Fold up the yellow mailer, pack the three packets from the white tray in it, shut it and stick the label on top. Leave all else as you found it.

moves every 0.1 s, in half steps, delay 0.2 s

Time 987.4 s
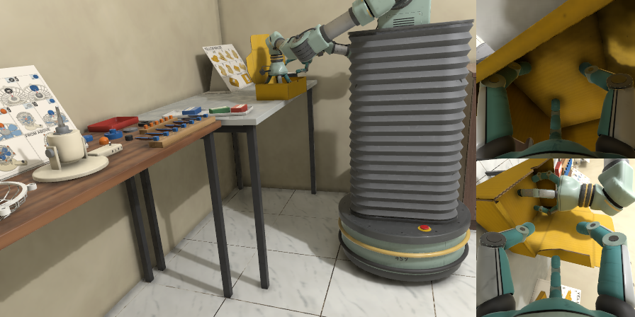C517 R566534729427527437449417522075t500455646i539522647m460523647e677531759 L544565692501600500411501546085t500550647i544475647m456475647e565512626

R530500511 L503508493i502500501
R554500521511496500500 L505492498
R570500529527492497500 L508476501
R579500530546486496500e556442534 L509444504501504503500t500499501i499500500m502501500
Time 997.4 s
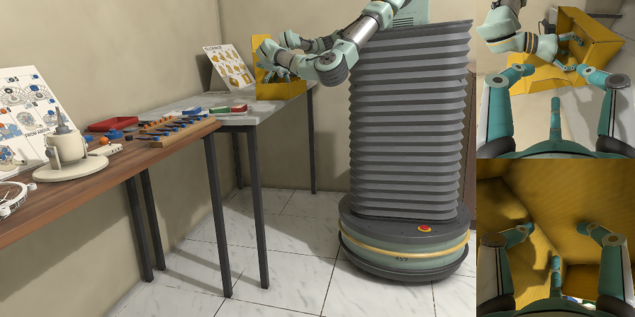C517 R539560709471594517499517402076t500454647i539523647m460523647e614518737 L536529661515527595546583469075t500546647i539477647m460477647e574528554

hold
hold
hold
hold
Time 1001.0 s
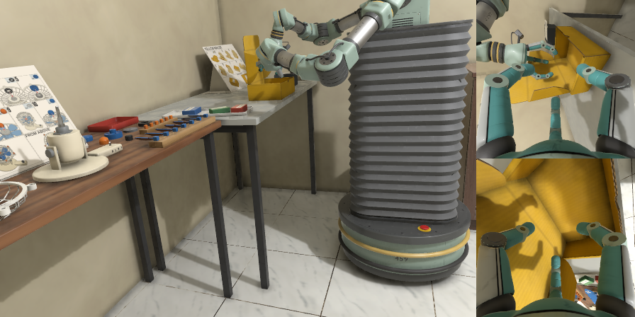C517 R534536710469594513510517402075t500454647i539523647m461523646e607502741 L537529660515529595545583467076t500546647i540477647m460477647e574528553

R557476492 L479500347446504514500
R559476492 L477500346444506513500
R558478494 L477500346444506513500
R558478494 L477502348444506513500
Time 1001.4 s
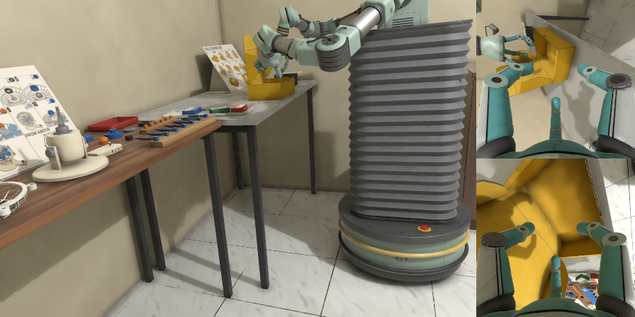C517 R542533709468594514510518402075t500454647i539523647m461523646e610500746 L533530636514555582539573444078t500547647i541476647m460477647e572511537

R558478494 L479502347444506513500
R557476492 L479502347444506513500
R553478495 L479504347444506513500
R540484496 L479504348444506513500
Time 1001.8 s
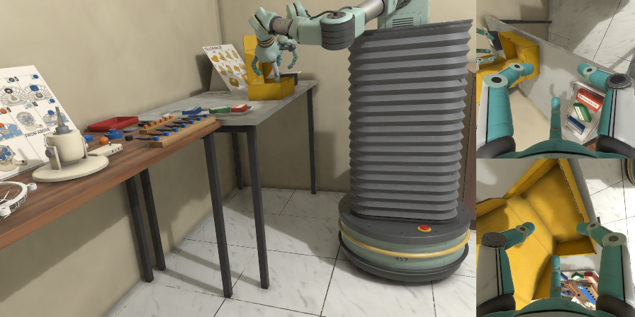C517 R551530708469594514510518402075t500454647i539523647m461523646e613495751 L529532610511579560532555423078t500547647i541476647m460477647e574497527

L479504348444506513500
L478504350444506513500
L479504348444504513500
L479506348444506513500
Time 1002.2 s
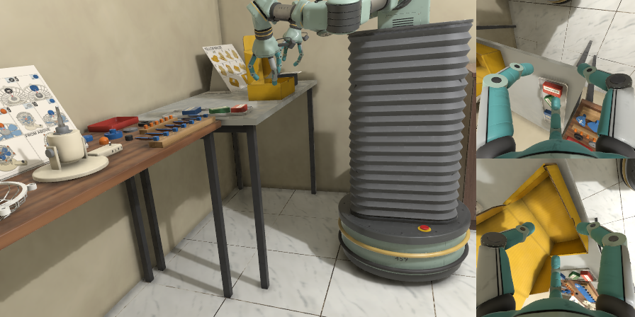C517 R556528707469594514510517402075t500454647i539523647m461523646e615492753 L525533584507594533526530408078t500547647i541476647m460477647e576489522

L479504357446504514500
L488502397460504508500
L495498445476502506500
L501498481
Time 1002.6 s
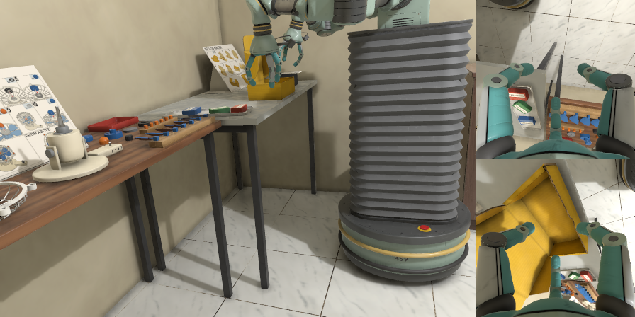C517 R556528707469594514510517402075t500454647i539523647m461523646e615492753 L521535560501600504523504403078t500547647i541476647m460477647e579484518

hold
hold
hold
hold
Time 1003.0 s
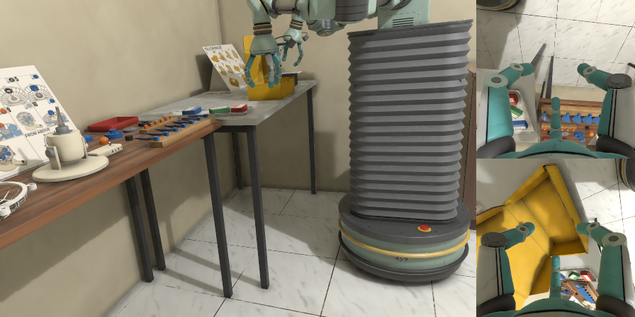C517 R556528707469594514510517402075t500454647i539523647m461523646e615492753 L521535557500600500522500402078t500547647i541476647m460477647e579484518

hold
L503496503
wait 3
B501500499
B504501491
L502496501 B511503476
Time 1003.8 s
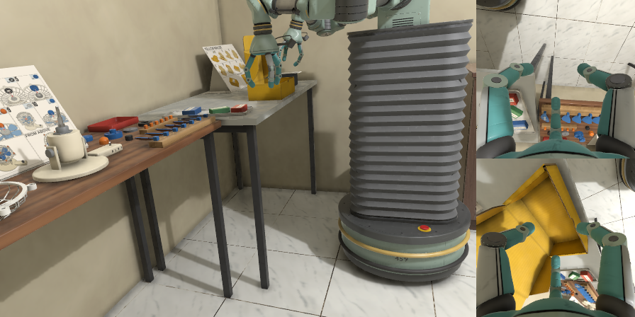C517 R556528707469594514510517402075t500454647i539523647m461523646e615492753 L521535558500600500522500402078t500547647i541476647m460477647e579484518

B519505459
R497500503 B527506445
B532506435
B534506429
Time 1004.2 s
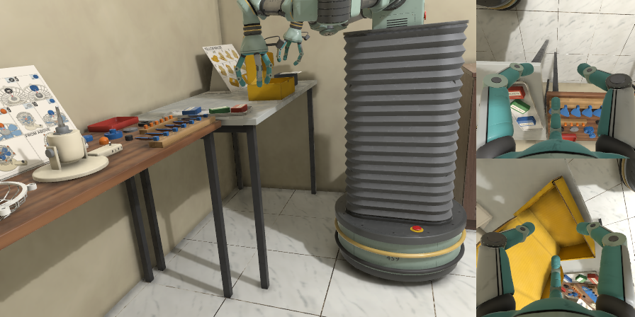C517 R557528719470594517500518402075t500454647i539523647m461523646e620492759 L507535574499600500512500401078t500547647i541476647m460477647e560484529

B533506429
B531506434
B526506445
B519504459
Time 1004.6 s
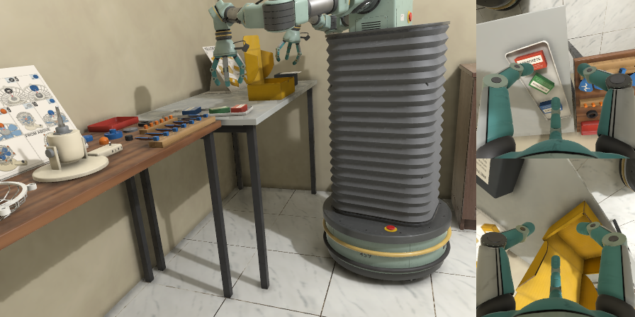C517 R562528742474594522481517403075t500454647i539523647m461523646e632492769 L484535610500600500492500400078t500547647i541476647m460477647e528484555

B511503476
hold
hold
hold
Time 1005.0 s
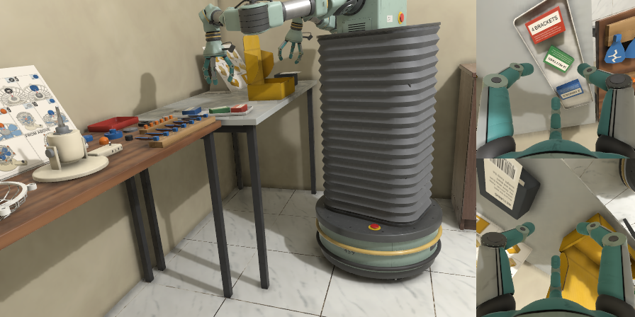C517 R566528751476594524473517405075t500454647i539523647m461523646e638492772 L477535626500600500484500401078t500547647i541476647m460477647e517484566

hold
hold
hold
hold
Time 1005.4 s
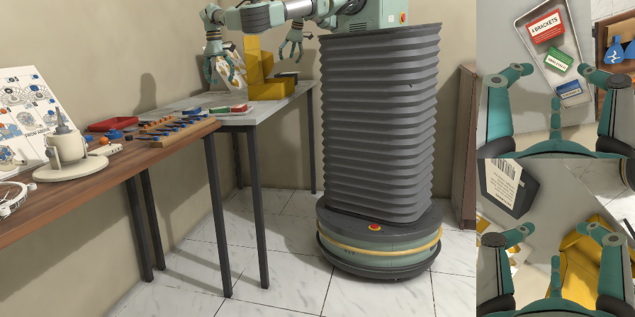C517 R566528751476594524473517405075t500454647i539523647m461523646e638492771 L478535625500600500484500401078t500547647i541476647m460477647e517484567

hold
hold
hold
hold
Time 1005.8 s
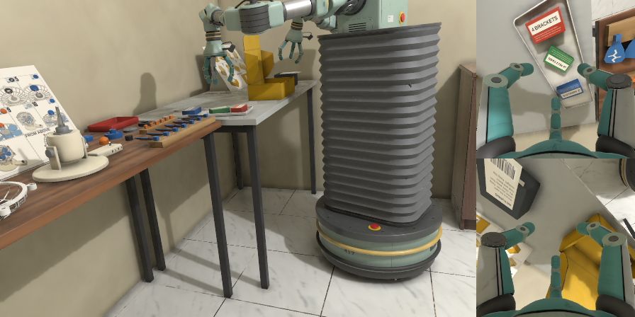C517 R566528750476594524473517405075t500454647i539523647m461523646e638492771 L478535625500600500484500401078t500547647i541476647m460477647e517484566

L502526501t500498500i498501500m502501500
L503556499t500496499i495503499m505503499
L503580497t500498500i498501500m502501500
L503588497t500495499i494504499m506503499
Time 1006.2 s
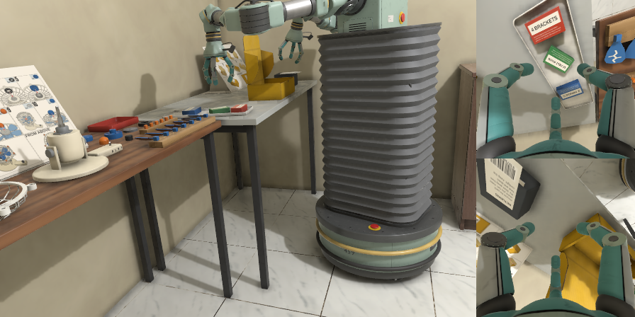C517 R566528751476594524473517405075t500454647i539523647m461523646e638492771 L477538625500600500484500401074t500545646i539477647m461478647e517485566

L503588497500500500500t500500501i501500500m499499500
L504586500
L504570500
L503552499t500495500i496502501m504502501
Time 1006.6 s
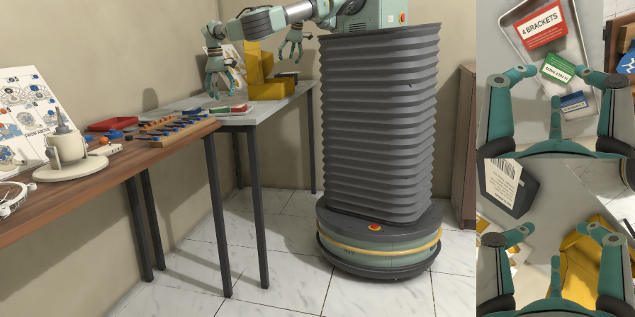C517 R566528751476594524473517405075t500454647i539523647m461523646e638492771 L478553624500600500484500401070t500544647i537479646m463479646e518491567

L503536499t500487499i490506500m510506500
L503526499t500487499i490506500m510506500
Lt500498500i498501500m502501500
L504508500t500497499i495503498m506504498
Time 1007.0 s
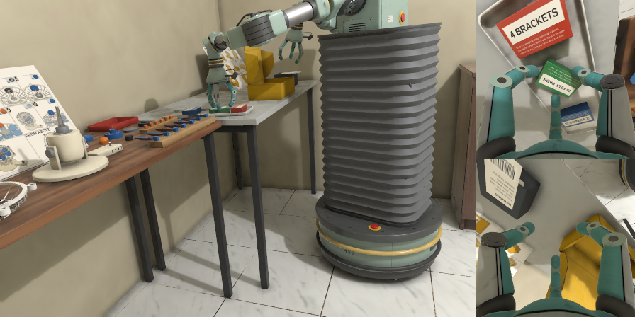C517 R566528751476594524473517405075t500454647i539523647m461523646e638492771 L477561624500600500484500401055t500534647i531482647m469482647e519494567

Lt500494498i492504497m508506497
Lt500491498i491505498m510508497
Lt500491498i491505498m511508497
Lt500490498i490505498m511509497
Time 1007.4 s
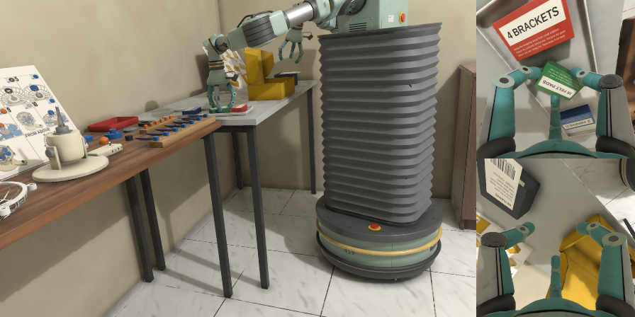C517 R566528751476594524473517405075t500454647i539523647m461523646e637492771 L478562624500600500484500401053t500534646i529483646m470482646e519495567

Lt500489497i489506497m512510496
Li488507497m514510496
Lt500488496i487507496m515511495
Lt500487496i486508495m516512494
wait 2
L502486501
L502470501
L502438501
L503408499t500486496i486508495m516513494
L503386499
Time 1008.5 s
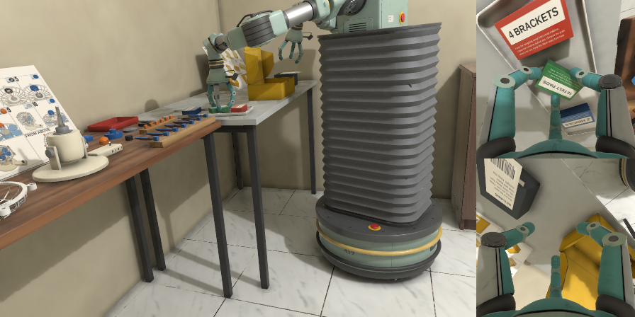C517 R566528751476594524473517405075t500454647i539523647m461523646e637492771 L478559624500600500484500401052t500534646i529483646m470482646e518493567

L503382499
L504412501
L502450501
hold
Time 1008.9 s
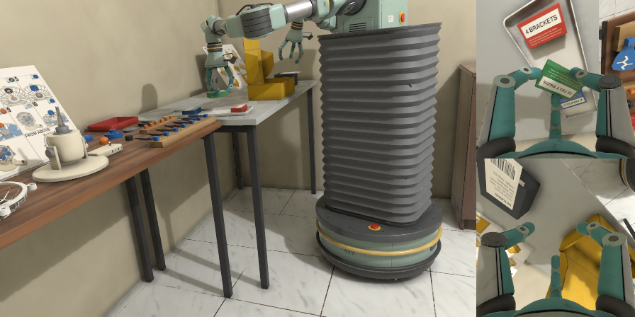C517 R566528751476594524473517405075t500454647i539523647m461523646e638492771 L478541624500600500484500401052t500534646i529483646m470482646e518486566

hold
Lm515514494
hold
L528496515500504500500
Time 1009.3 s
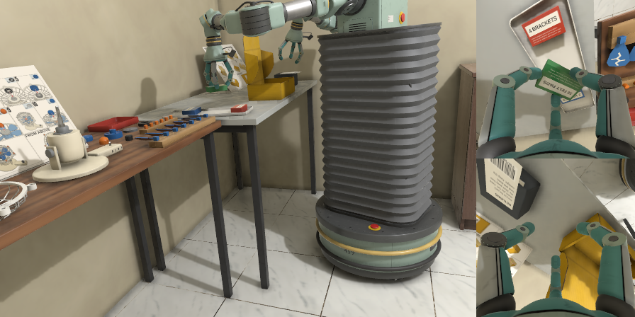C517 R566528751476594524473517405075t500454647i539523647m461523646e638492771 L477540624500600500484500401052t500534646i528484646m469483646e517486566

L572496542500514500500
L614496567500522500500
L640496583500526500500
L647496586500528500500i488509496
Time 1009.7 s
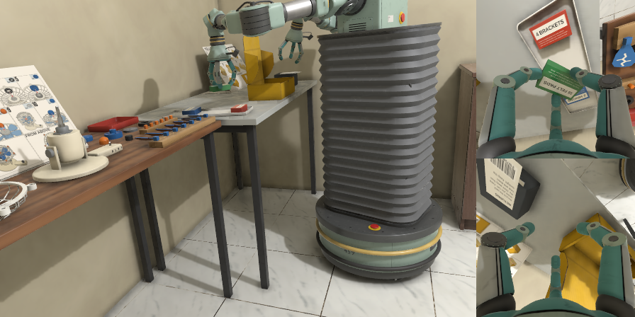C517 R566528750476594524473517405075t500454647i539523647m461523646e638492771 L486540630500600500479500402052t500534646i528483646m469483646e517486567

L648496589500528500500
L648498589501530498500
L648498589501530498500
L648498589501528498500
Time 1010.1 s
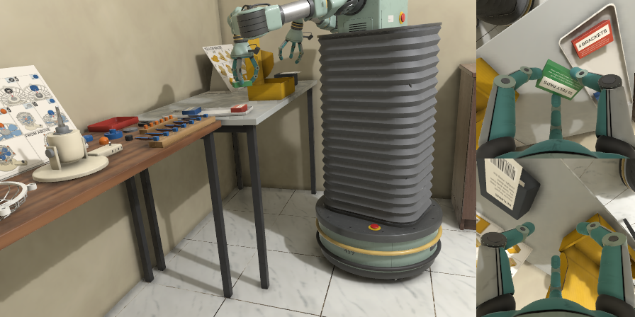C517 R566528751476594524473517405075t500454647i539523647m461523646e638492771 L509539644499600500464500407052t500534646i528484646m469483646e514488574

L649496587500528500500e471526632
L634496598500528500500
L608498620500528500500
L581500642501528498500
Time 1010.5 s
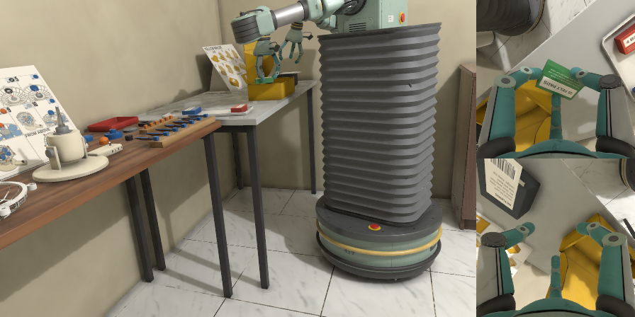C517 R566528751476594524473517405075t500454647i539523647m461523646e637492771 L533540659499600500449500414052t500534646i528484646m469483646e509492594

L565500655500528500500e514518687
L548500662500530500500e529522676
L532502664500530500500e542526664
L508502666502528501500i489508496m516513494e550526645
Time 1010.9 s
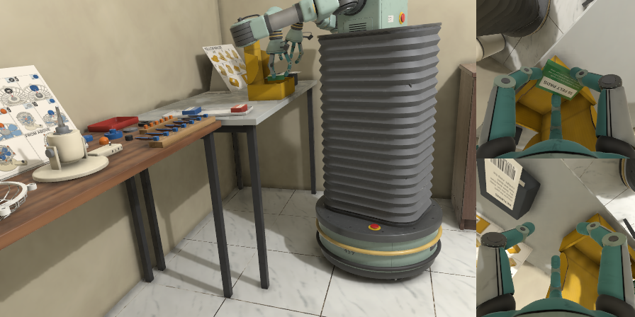C517 R566528751476594524473517405075t500454647i539523647m461523646e637492771 L544540683500600499436499423052t500534646i528484646m469483646e510494624

L485502663502528501500e556526633
L472510646503526499500e559532610
L469530615503520499500e558546584
L476560574502514501500e554566548
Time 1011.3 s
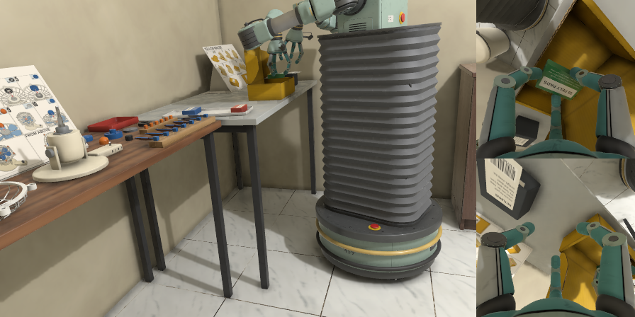C517 R566528751476594524473517405075t500454647i539523647m461523646e637492771 L544541710500600499424499435052t500534646i528484646m469483646e518498647

L484590537e550588519
L492596510
L496584499t499485495i490508496
L498562495
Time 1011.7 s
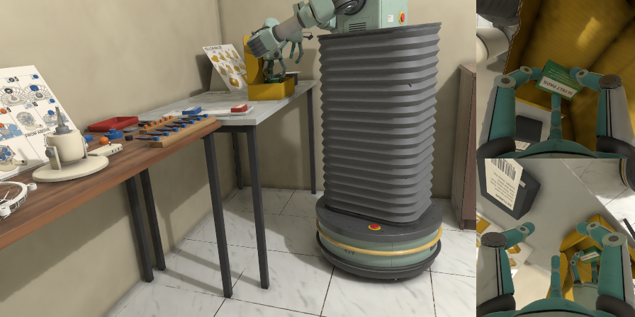C517 R566528751476594524473517405075t500454647i539523647m461523646e637492771 L541553720500600499420500440052t500534646i528484646m469483646e526509653

L500546496
L500532496
hold
L499506497
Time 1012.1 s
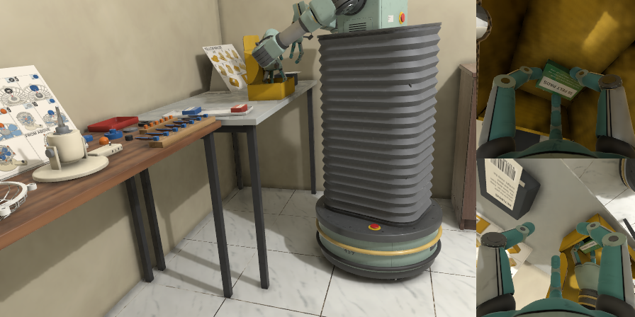C517 R566528751476594524473517405075t500454647i539523647m461523646e637492771 L541562720500600500420500439052t500534646i528484646m469483646e529516652

hold
Lt499485495i491508497
hold
Lt499489497i493506498m512510496
Lt500496499i497502499m504503499
Lt500501500i500499500m499500500
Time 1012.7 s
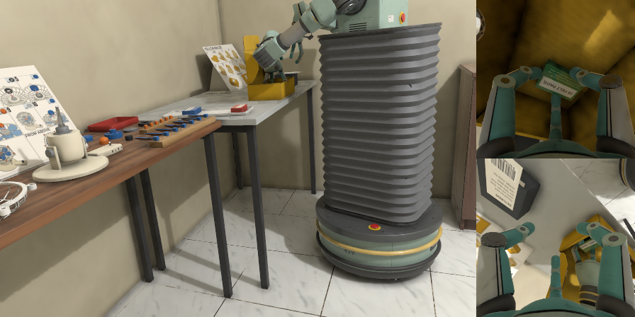C517 R566528751476594524473517405075t500454647i539523647m461523646e637492771 L541562720500600500421500439053t500535646i529484646m469483646e529517652

Lt500502500i502499500m498499500
Lt500503500i503499500m497499500
Lt500504500i503498500m497499500
L501498496t500506500i506496500m494497500
Lm496497500
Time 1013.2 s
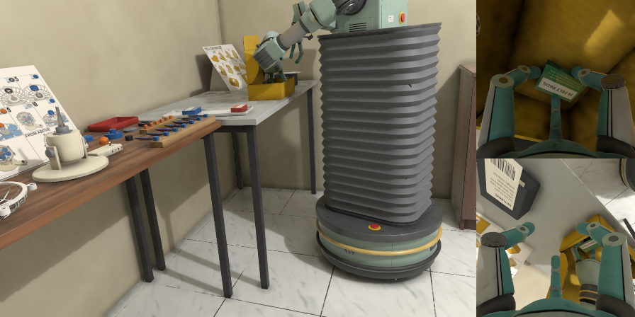C517 R566528751476594524473517405075t500454647i539523647m461523646e637492771 L540563720500600500420500439060t500539646i532482646m466481646e530517652

hold
hold
Li501499501
hold
hold
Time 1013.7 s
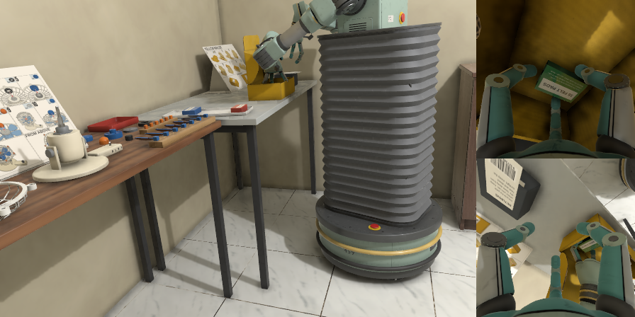C517 R566528751476594524473517405075t500454647i539523647m461523646e637492771 L541563720500600500420500439070t500543646i537478647m462478646e530517651

hold
L501494498
L501482498
L501466498
L501444498
L501422498e478448513
L501398498
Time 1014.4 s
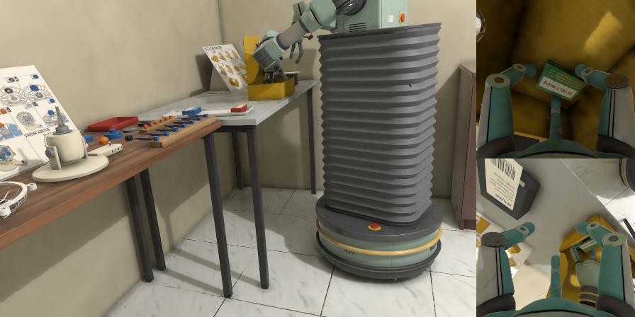C517 R566528751476594524473517405075t500454647i539523647m461523646e637492771 L541561720500600500420500439070t500543646i537478647m462478646e528514652

L503388499
L503412499
hold
L501482496
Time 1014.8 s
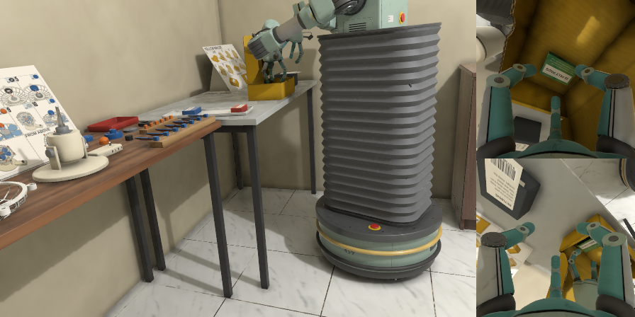C517 R566528751476594524473517405075t500454647i539523647m461523646e637492771 L541545720500600500420500439070t500543646i537478647m462478646e523501654

hold
hold
hold
hold
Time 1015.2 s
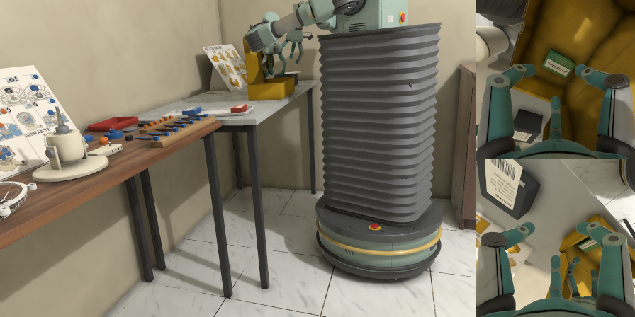C517 R566528751476594524473517405075t500454647i539523647m461523646e637492771 L541542720500600500420500439070t500543646i537478647m462478646e522499654

hold
L499496497
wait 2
L517496449500480500500
L533494401500458500500e459488429
L537492358500442500500e444482395
L526490341500436500500
